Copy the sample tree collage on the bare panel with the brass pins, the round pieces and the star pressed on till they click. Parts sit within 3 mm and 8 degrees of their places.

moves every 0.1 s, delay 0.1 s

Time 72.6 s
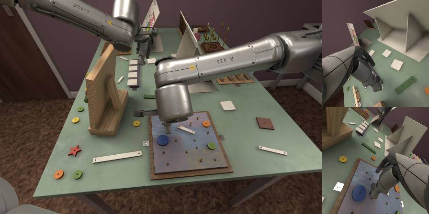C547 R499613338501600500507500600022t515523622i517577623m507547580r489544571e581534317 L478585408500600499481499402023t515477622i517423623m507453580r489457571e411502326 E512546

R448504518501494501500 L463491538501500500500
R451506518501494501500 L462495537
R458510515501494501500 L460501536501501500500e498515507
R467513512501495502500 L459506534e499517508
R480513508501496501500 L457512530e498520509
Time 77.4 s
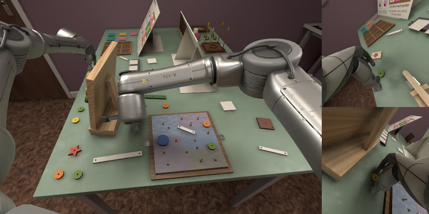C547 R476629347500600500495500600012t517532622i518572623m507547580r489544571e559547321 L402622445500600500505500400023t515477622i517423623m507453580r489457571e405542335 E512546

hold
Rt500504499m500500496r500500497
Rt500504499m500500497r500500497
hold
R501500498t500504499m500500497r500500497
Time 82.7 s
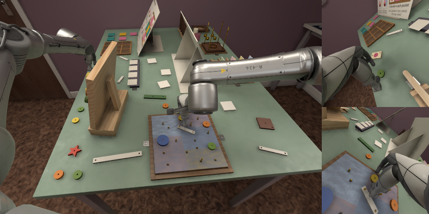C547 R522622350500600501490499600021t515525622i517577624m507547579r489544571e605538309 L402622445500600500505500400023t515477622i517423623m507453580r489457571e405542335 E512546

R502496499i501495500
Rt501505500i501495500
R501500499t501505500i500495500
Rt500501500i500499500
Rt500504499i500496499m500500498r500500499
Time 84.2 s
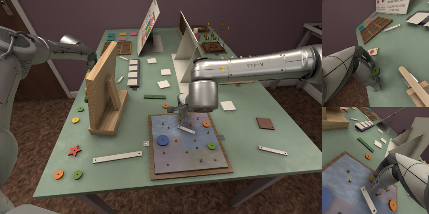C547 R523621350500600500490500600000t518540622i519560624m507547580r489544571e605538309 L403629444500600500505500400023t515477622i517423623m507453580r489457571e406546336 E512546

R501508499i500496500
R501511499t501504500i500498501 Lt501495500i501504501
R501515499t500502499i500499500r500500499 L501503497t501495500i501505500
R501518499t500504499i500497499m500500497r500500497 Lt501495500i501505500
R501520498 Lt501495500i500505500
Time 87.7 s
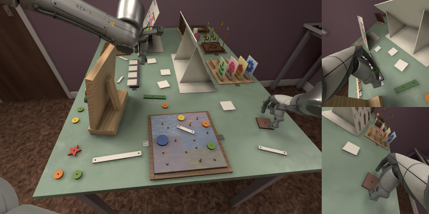C546 R608621348500600500514500599041t513511630i516591632m507547580r489543571e649533257 L485587395499600501503501400011t517468622i518429623m507452569r489455562e415501327 E512546

L527516455499496500500t500496499r500499500
R499499499 L525517456499497500500t500496499
L525518456499497500500t500496499i501505499
L525518455t500496499e530502509
L524518455499499500500t499496499e533501508
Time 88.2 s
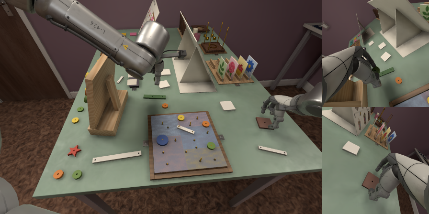C546 R608621348500600500514500599041t513511630i516591632m507547580r489543571e649533258 L500596372500600500510500401011t517468622i518429623m507452569r489454562e427501331 E512546

L524519456t499496499e534506509
L524520456t499496499
L523522457t499495499
L522522458500500500500t499495499
L519522464t499495499e538514507
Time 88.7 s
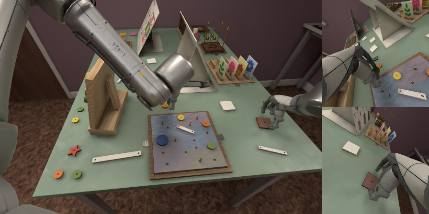C546 R608621348500600500514500599041t513511630i516591632m507547580r489543571e649533258 L514608348500600500511500401011t517468622i518429623m507452569r489454562e445506336 E512546

L515520471t499495499
L509516481499501500500t499495499
L504513489t499495499
L500508495t499495498
L499503498t499495498
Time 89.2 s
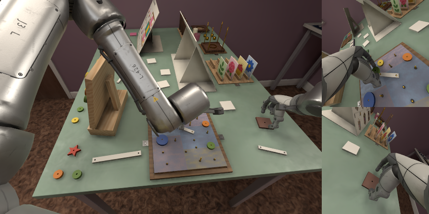C546 R608621348500600500514500599041t513511630i516591632m507547580r489543571e649533258 L518616339499600500510500401011t517468623i518429623m507452569r489454562e455512338 E512546

Lt499495498
Lt499496499
Lt499496499
L499500500t499496499
Lt499496499
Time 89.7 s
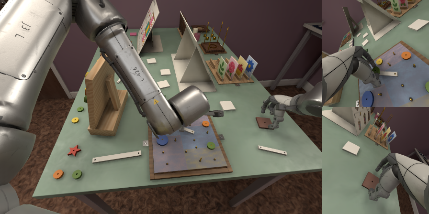C546 R608621348500600500514500599041t513511630i516591632m507547580r489543571e649533258 L518616339500600500510500401011t517468622i518429623m507452569r489454562e455512338 E512546

Lt499495499
L499499499t499495499
Lt499495499
Lt499495498
Lt499495498
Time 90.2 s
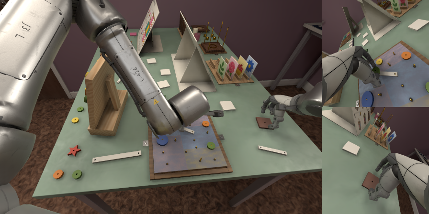C546 R608621348500600500514500599041t513511630i516591632m507547580r489543571e649533258 L519616339500600500510500401011t517468622i518429623m507452569r489454562e455512338 E512546

R498499500 Lt499496498
R497499500 Lt499496499
Lt499496499
Lt499495499
Lt499495499
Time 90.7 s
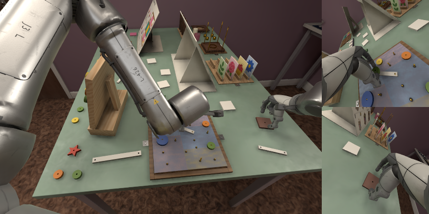C546 R608621348500600500514500599041t513511630i516591632m507547580r489543571e649533258 L519616339500600500510500401011t517468622i518429623m507452569r489454562e455512338 E512546

Lt499495499
L499501499501500500500t499495499
L500505498502501500500t499495499
L500507498502501500500t499495499
L499506499t499495499
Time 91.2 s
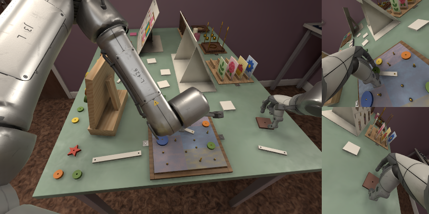C546 R608621348500600500514500599041t513511630i516591632m507547580r489543571e649533258 L519618338499600501509501400011t517468622i518429623m507452569r489454562e457514339 E512546

L498504500501500500500t499495498
L497504500t499495498
L498504500t499496498
L499505500t499496499
L499504499t500498499i500502499
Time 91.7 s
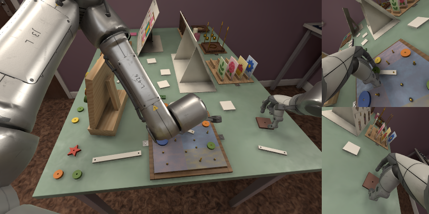C546 R608621348500600500514500599041t513511630i516591632m507547580r489543571e649533258 L518621339499600502509502400011t517468622i518429623m507452569r489454562e457516339 E512546

Lt500499500i500499500
Lt500501500
hold
Lt500501500i500499500
Lt500501500
Lt499506500i499495500m500500501
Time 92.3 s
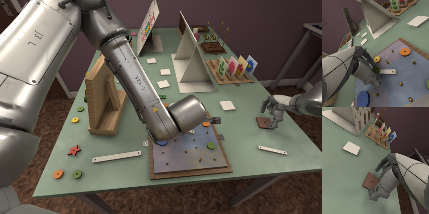C546 R608621348500600500514500599041t513511630i516591632m507547580r489543571e649533258 L518622339499600502509502400014t516470622i518427624m507452569r489454562e457517340 E512546

Lm500501505r500501504
Li499497500m500501508r500501506
Lm500501508r500501506
Lr500501505
L499498500m499500503
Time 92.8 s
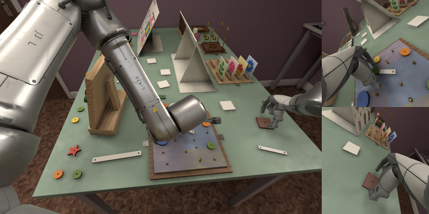C546 R608621348500600500514500599041t513511630i516591632m507547580r489543571e649533258 L518622339499600502509502400021t515475622i517423624m507453578r489456568e457517340 E512546

L499497500r500501502
L499495499m500500501
L499493499499500500500r500500501
L499491499498500500500e497491497
L499492500498500499500t500497500i500504500e495492498
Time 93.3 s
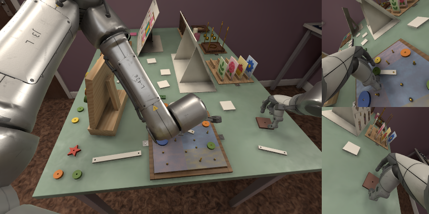C546 R608621348500600500514500599041t513511630i516591632m507547580r489543571e649533258 L518620339499600501509501400021t515475622i517423624m507453580r489457571e456514339 E512546

L498495500t501493500i501507500
Li501505500
Li501505500
Lt501496500i501505500
L499500499t500498499i500503499r500500499
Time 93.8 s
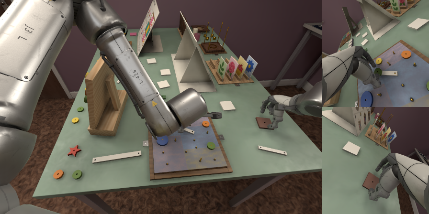C546 R608621348500600500514500599041t513511630i516591632m507547580r489543571e649533258 L518618339500600500509500400010t517468622i518431624m507453580r489456571e455513339 E512546

Lt500499500i500501500r500501500
Li500501500r500501500
Lt500497500i500504499m500500499r500500499
R499501499 Lt500498500i500502500m500500501r500499500
R499505498 L498500499t500496500i500504500m500500501
R499509498 L498501499t500496501i500504501r500500501
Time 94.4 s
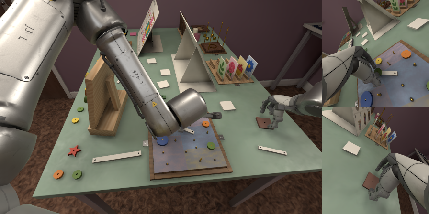C546 R608622348500600500514500599041t513511630i516591632m507547580r489543571e649533258 L518618339500600500509500400004t517465622i518435623m507453580r489456571e455514339 E512546

R498510499 L499501500
R499509499 L499501500t501496500i501505500
R499506499 L499502499t501494500i501505500
R499504499t501503497i500497497 L499504499i501505500
R499503499t501505495i500495495 L499506499t501495500i500505500
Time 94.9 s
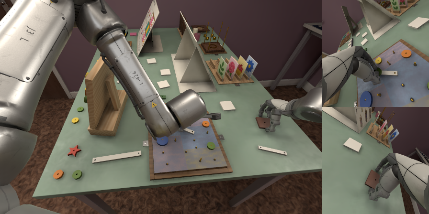C546 R608627348500600500514500599040t513512629i516590631m507547580r489543571e649536259 L518620339500600500509500400000t518457623i520442623m507453580r489457571e455515339 E512546

Rt501505495i500495495 L499509499t500496499i500503499m500500499
R499501500t501504496i500496495 L499513499t501489495i502509495m500500497r500500497
Rt501503497i500496496 L499516498t502483492i503515491m500500496
Ri500499499 L499518498t502482492i503517491r500500497
Rt500503503i501495500m500500499r500501499 L500519498t501483494m500500497r500500497
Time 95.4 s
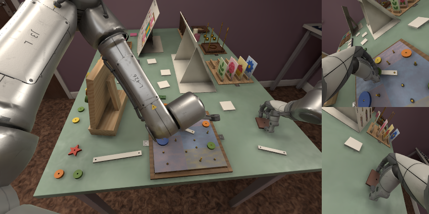C546 R608628349500600500514500599031t514518623i516583624m507547580r489543571e649536261 L519621340501600501510501400000t519455620i521443621m507453577r489457569e456517341 E512546

Rt499502504m500500497r500501498 Lt501484495m500500497r500500497
Rt500504502i501495499r500501497 Lt501484495m500500497r500500497
Rt500503499m500500497 Lt501484495m500500497r500499497
Rt500503499 Lt501484495m500500497r500499497
R500497500r500500499 L499511497t501484496m500500497r500499497
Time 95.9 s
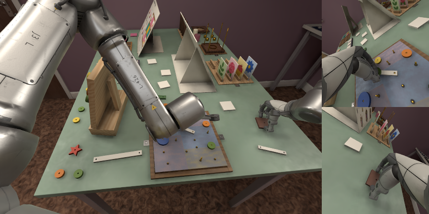C546 R608627349500600500514500599029t514518625i517581624m507547576r489544568e649536261 L519621341502600501510501400000t519454619i520444620m507453572r489456564e455518341 E512546

R499488500 L500498497t501484496m500500497r500499497e505493497
R493479500t500505498i500495498 L500486497t501484495m500499497
R483470498500499500500t500506497i500494498m500500499e497484501 L500475498t502484493r500499499
R470469496500498500500t501507497i501493498r500500499 L499464502t501487494i502513492m500499500
R456474497500497500500t500508498i501492498m500500498 L499457507t499501499i500499498m500501505r500501504
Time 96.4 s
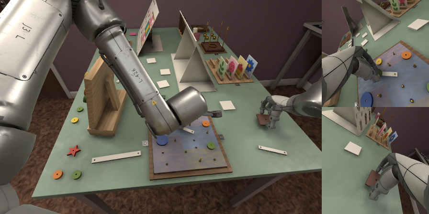C547 R603618348500600500513500599029t514518624i516581624m507547576r489544567e647530259 L518614339500600500509500400000t519454621i520444623m507452568r489454561e452508337 E512546

R447484498500497500500t500509498i501491498r500500498 L501453513t497517501i498483501m500500506r500500507e486466484
R445490498500497500500t501510498 L503453517t496522501i496477501m499500507r500501508e487467483
R444495497500496500500t501511498i502490497m500501499 L504452517m499500507r500501506e486471483
R444496496500496500500t501512498i502488497m500501499r500501499 L503451515r500502504e486474483
R443497496500496500500t501513497m500500498r500501499 L502450514m500500503r500501502e487476483
